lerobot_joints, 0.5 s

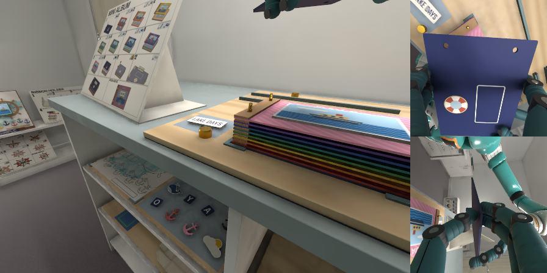R joints 107 100 -95 117 13 68 64, 369 -154 981, -28 96 0, 1 0 100, 1, tips 0 -9 145, 12 9 147, -12 8 146. L joints 149 44 -92 100 -58 72 24, 430 -61 961, 0 -17 -99, 52 -84 15, 123, tips 0 71 146, 12 -69 147, -12 -69 147. Torso joints 344. Base. Head 13 25. Camera 180 21 898, 88 21 -42, 23 -97 0
{"right_j1.pos": 107.3, "right_j2.pos": 100.0, "right_j3.pos": -95.5, "right_j4.pos": 117.4, "right_j5.pos": 12.8, "right_j6.pos": 68.2, "right_j7.pos": 64.3, "right_grip.pos": 1, "right_thumb_x.pos": 0.0, "right_thumb_y.pos": -9.2, "right_thumb_z.pos": 144.5, "right_index_x.pos": 11.5, "right_index_y.pos": 9.1, "right_index_z.pos": 146.5, "right_middle_x.pos": -11.5, "right_middle_y.pos": 8.0, "right_middle_z.pos": 146.3, "left_j1.pos": 148.8, "left_j2.pos": 44.2, "left_j3.pos": -91.9, "left_j4.pos": 100.4, "left_j5.pos": -58.4, "left_j6.pos": 72.0, "left_j7.pos": 24.3, "left_grip.pos": 98, "left_thumb_x.pos": 0.0, "left_thumb_y.pos": 71.1, "left_thumb_z.pos": 146.2, "left_index_x.pos": 11.5, "left_index_y.pos": -69.3, "left_index_z.pos": 146.8, "left_middle_x.pos": -11.5, "left_middle_y.pos": -69.5, "left_middle_z.pos": 146.7, "t1.pos": 344.0, "forward.pos": 0.0, "left.pos": 0.0, "turn_left.pos": 0.0, "pan.pos": 13.3, "tilt.pos": 24.9}

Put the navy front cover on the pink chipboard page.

{"right_j1.pos": 107.3, "right_j2.pos": 99.9, "right_j3.pos": -95.5, "right_j4.pos": 117.4, "right_j5.pos": 12.8, "right_j6.pos": 68.2, "right_j7.pos": 64.2, "right_grip.pos": 21, "right_thumb_x.pos": 0.0, "right_thumb_y.pos": -22.9, "right_thumb_z.pos": 145.0, "right_index_x.pos": 11.5, "right_index_y.pos": 21.7, "right_index_z.pos": 146.3, "right_middle_x.pos": -11.5, "right_middle_y.pos": 21.5, "right_middle_z.pos": 146.2, "left_j1.pos": 148.9, "left_j2.pos": 44.2, "left_j3.pos": -91.9, "left_j4.pos": 100.4, "left_j5.pos": -58.4, "left_j6.pos": 72.0, "left_j7.pos": 24.3, "left_grip.pos": 86, "left_thumb_x.pos": 0.0, "left_thumb_y.pos": 60.4, "left_thumb_z.pos": 149.5, "left_index_x.pos": 11.5, "left_index_y.pos": -59.8, "left_index_z.pos": 149.5, "left_middle_x.pos": -11.5, "left_middle_y.pos": -60.6, "left_middle_z.pos": 149.0, "t1.pos": 344.0, "forward.pos": 0.0, "left.pos": 0.0, "turn_left.pos": 0.0, "pan.pos": 13.3, "tilt.pos": 24.9}
